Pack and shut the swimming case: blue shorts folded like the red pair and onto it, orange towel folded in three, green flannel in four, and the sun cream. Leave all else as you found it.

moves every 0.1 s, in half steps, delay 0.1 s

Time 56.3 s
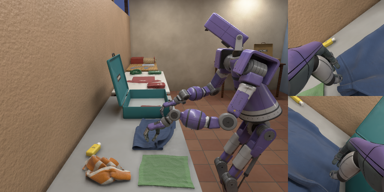C516 R540655640476597501403476504016t515532624i521562625m504563625r488562622e642609673 L508654543477597501597523496017t515469624i521438626m504437625r488437622e614616516

R504536500499500493500t500501500m500499500r500499500 L504534500501500494500t500496499i500504499m500502499e493496496
R511528501501500494500t501509497i500495499m500497499 L509528500499500493500t500492498i500505499m500503499e499498493
R520520501501500494500t500502500i500499500m500499500 L514518498t499501500i500499500m500500501e505502494
R527512500t501510497i500494498m500496499 L522510500499500497500m500499501
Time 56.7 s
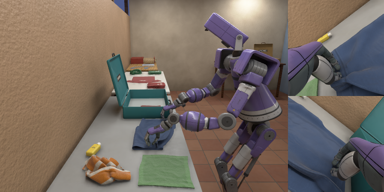C516 R541661640481598501402481504009t516537623i521560625m504561625r488562622e642610671 L509661543481598501598519496007t516463623i521443625m504440625r488439622e613615516

R530504499t499496502i500501501m500501501 L527504500501500498500
R531502500t499493502i500503501m500501501 L530502499t500502501
R530500499 L528500498t500501501
R530500499 L528500498
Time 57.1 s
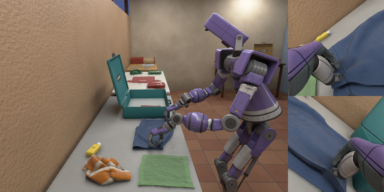C516 R548663640483598501402483504006t515538623i521558625m504560625r488561622e647610672 L514662543483599501598517496012t515466624i521440625m504439626r488439622e617617515

R530500499 L527500500
R530500499 L527500500
R531500500 L529502501
R530500499 L528500498
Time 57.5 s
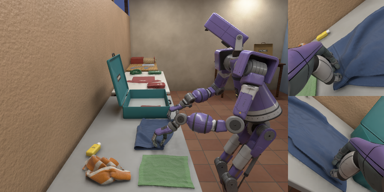C516 R555663640483598501402482504012t515534624i521560625m504561625r488561622e653609674 L521662542483598501598517496012t515466624i521440625m504439626r488439622e623619513

R530500499 L530500499
R530498499 L530498499t500502500
R530492497 L531494500
R527476495e517486515 L528478498
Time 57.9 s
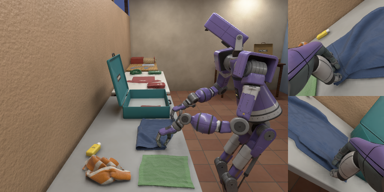C516 R561663639483598501402482504012t515534624i521560625m504561625r488561622e658608675 L527662542483598501598517496012t515467624i521440625m504439626r488439622e628620511

R521460494e510482521 L522460500
R512450495 L513450500t500499500
R506452496 L507452499
R503470499 L503470499
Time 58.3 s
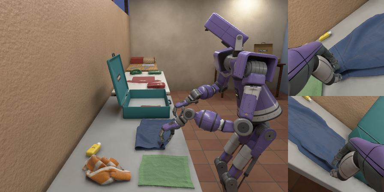C516 R565654638482598501402482504012t515534624i521560625m504561625r488561622e661605678 L532654542483598501598517496013t515467624i521440625m504439626r488439622e632621509

hold
R500498500
hold
hold
B500502498
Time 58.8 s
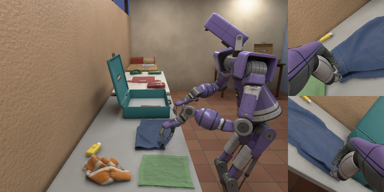C516 R566651638483598501402483504012t515534624i521560625m504561625r488561622e661604679 L532651542483599501598517496012t515467624i521440625m504439626r488439622e631620508

B501505495
B502508491
B502512487
B502516484
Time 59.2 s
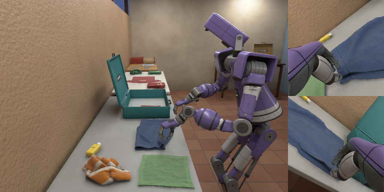C516 R566651638483598502402483506012t515534624i521560625m504561625r488561622e662604677 L531651542483599502598517495012t515467624i521440625m504439626r488439622e630620507

B503519481
B504522477
B505524474
L500500500 B505527471
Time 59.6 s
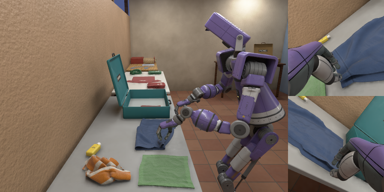C516 R568651635483598503402482512012t515534624i521560625m504561625r488561622e666604670 L527651542483599503598517488012t515467624i521440625m504439626r488439622e624620501

B505529469
B506532467
B506534465
B507536463
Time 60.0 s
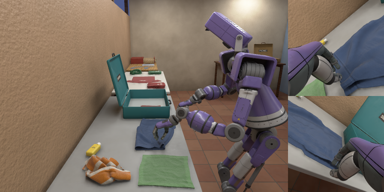C516 R571651631483598504404482521012t515534624i521560625m504561625r488561622e671604656 L521651542483599504596517479012t515467624i521440625m504439626r488439622e615620493

B507536461
B507538460
B507539459
B508539459
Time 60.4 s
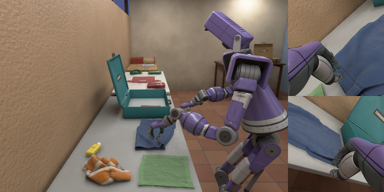C516 R574651625484598506407482532012t515534624i521560625m504561625r488561622e677604639 L514651543484599506593517468012t515467624i521440625m504439626r488439622e601620483

B508539458
B507539459
B507538460
B507537461
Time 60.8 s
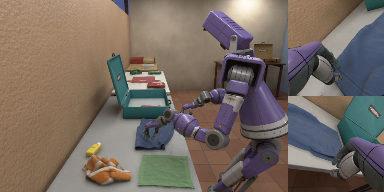C516 R577651619485598508412482544012t515534624i521560625m504561625r488561622e680604620 L507651545485599508588517457012t515467624i521440625m504439626r488439622e586620474

B507536462
B507535463
B506533465
B506531467
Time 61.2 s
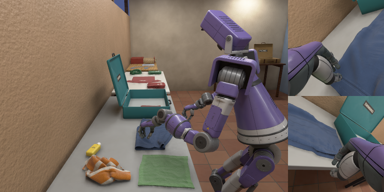C516 R578651613486598510417482553012t515534624i521560625m504561625r488561622e681604602 L501651547486599510583517447012t515467624i521440625m504439626r488439622e571620468

B505529470
B505527472
B504524475
B504520478
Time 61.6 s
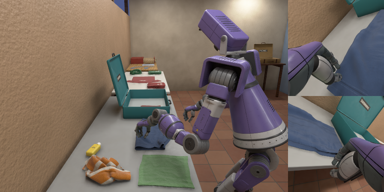C516 R579651608486598511422482560012t515534624i521560625m504561625r488561622e681604588 L496651549487599511578517440012t515467624i521440625m504439626r488439622e558620465

B503517482
B502514485
B502511489
B501508492
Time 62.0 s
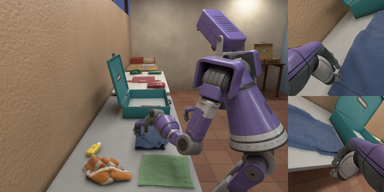C516 R579651605487598512426483564012t515534624i521560625m504561625r488561622e680604579 L493651551487599512575517436012t515467624i521440625m504439626r488439622e551620463

B500504496
hold
hold
hold
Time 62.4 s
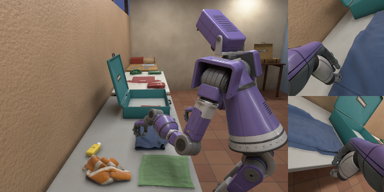C516 R580651605487598512426482565012t515534624i521560625m504561625r488561622e679604576 L493651551488599512574517435012t515467624i521440625m504439626r488439622e548620463

hold
hold
hold
R500498500 L500498500
hold
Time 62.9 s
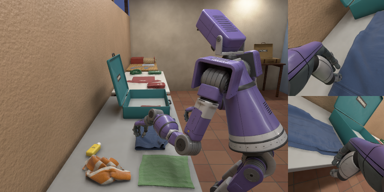C516 R580651605487598512426483565012t515534624i521560625m504561625r488561622e679604577 L493651551488599512574517435012t515467624i521440625m504439626r488439622e549620463

R499498502e501508507 L499496502e495514502
R499498502e501516512 Le492526503
R500498500e502522514 L500498500e489534504
Re501522516 Le487536505
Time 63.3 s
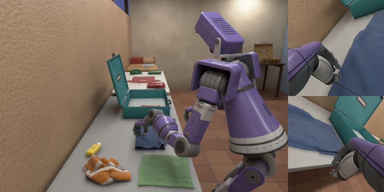C516 R579651605487598512426483565012t515534624i521560625m504561625r488561622e679606578 L493651552488599512574517435012t515467624i521440625m504439626r488439622e548623463

Re503528517 Le486542506
Re500528518 Le485542508
R500500500e499528520 L500498500e485542508
Re500526518 L500500500e485538508
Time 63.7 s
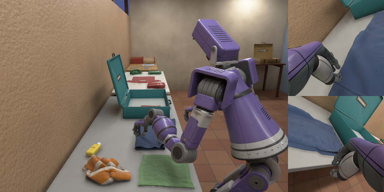C516 R579651605487598512426483565012t515534624i521560625m504561625r488561622e680611581 L493651551488599512574517435012t515467624i521440625m504439626r488439622e545631464

Re499526515 Le487534509
R500500500e498520513 Le488528510
Re497514510 L500502500e490520506
R500502500 Le494514504
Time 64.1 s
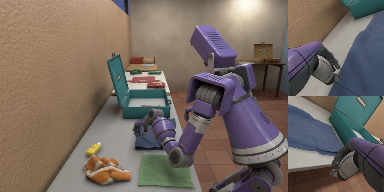C516 R580651605487598512426482565012t515534624i521560625m504561625r488561622e679616585 L493651551488598512574517435012t515467624i521440625m504439626r488439622e542639466

hold
hold
L500502500500502500500t500501500
L508502497496514498500t500504500i500497500m500497500r500497500
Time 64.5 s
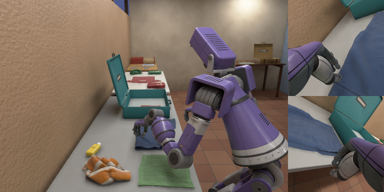C516 R579651605487598512426482565012t515534624i521560625m504561625r488561622e679618586 L493651551487598512574517435012t515467624i521440625m504439626r488439622e541640467

L518502495493526496500t500503500
L521502494491532496500t500506500i500494500m500494500r500494500
L521502494492534494500t500502500i500498500m500498500r500498500
L518502495492532494500t500507500i500493500m500494500r500494500
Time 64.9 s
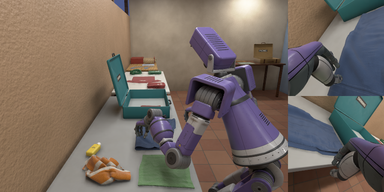C516 R580651605487598512426482565012t515534624i521560625m504561625r488561622e679618585 L497651550492599509560512421022t515472624i521435625m504435625r488434622e538638463

L518504495492532494500t500502500i500498500m500498500r500498500
L518506495492532494500t500507500i500493500m500493500r500493500
L515506496493532496500t500502500i500498500m500498500r500498500
L515504496493532496500t500507500i500493500m500493500r500493500
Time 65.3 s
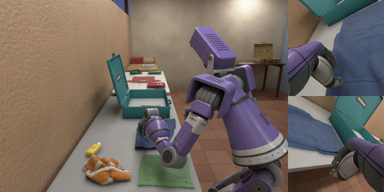C516 R580651605487598512426482565012t515534624i521560625m504561625r488561622e679618585 L500652549497600505542505410030t515476624i521431625m504431626r488430622e532635460

L515506496494534495500t500502500i500498500m500498500r500498500
L521512494495534496500t501507500i500494500m500494500r500494500
L525520490498534499500t501502500i500499500m500499500r500499500
L525526490500534500500t500507500i500494500m500494500r500494500
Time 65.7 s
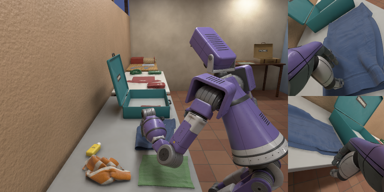C516 R580651605487598512426483565012t515534624i521560625m504561625r488561622e679618585 L505654548500600500516500401043t515482624i521424625m504424626r488424622e528632459

L519528494500530500500t500508500i500492500m500492500r500492500
L508526497500518500500t500507500i500493500
L503524499498508499500
L501524498
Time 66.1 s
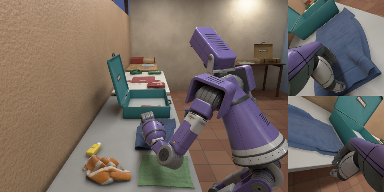C516 R580651605487598512426483565012t515534624i521560625m504561625r488561622e679618585 L508660547500600500498500400058t515490624i521417625m504416626r488416622e528631456

L500522500
L500524500
L500522500
L500512500
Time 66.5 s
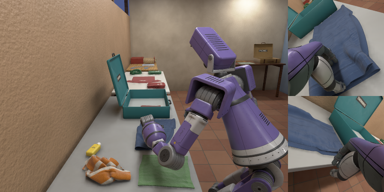C516 R580651605487598512426483565012t515534624i521560625m504561625r488561622e679618585 L508665547500600499497499400059t515490624i521416625m504416626r488415622e529632455

hold
hold
Lt500495500i500502500m500501500r500505500
L500506500t501485499i500508500m500504500r500506500
Lt501476497i500513499m500507499
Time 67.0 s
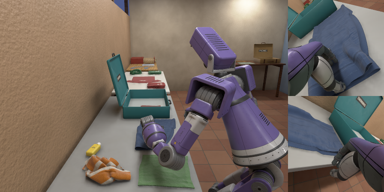C516 R580651605487598512426482565012t515534624i521560625m504561625r488561622e679618585 L508665547500600500497500400057t515488624i521417625m504416625r488418622e529632455

Lt501477496i500514499m500508499r500504500
Lt501487498m500508500r500506500
Lt500497500m500507500r500508500
Lt500502501r500507500
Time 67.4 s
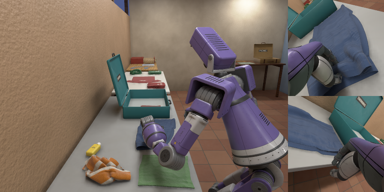C516 R580651605487598512426483565012t515534624i521560625m504561625r488561622e679618585 L508665547500600500497500400026t516467622i521428625m504424624r488423622e529632455

Lt499505501i500502500m500502500r500503500
Lt499509501i500498500m500499500r500498500
Lt499512502i500495501m500498501r500495500
Lt500510502
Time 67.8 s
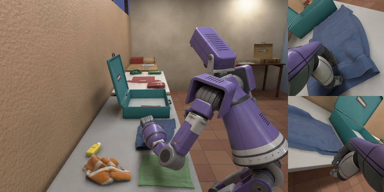C516 R580651605487598512426482565012t515534624i521560625m504561625r488561622e679618585 L508665547500600500497500400032t515474623i521429625m504426625r488428622e529632455

Lt500508501i500495501
Lt500505500i500495500m501499500
Li500495500
Lt500498500i500499500m500502500r500502499
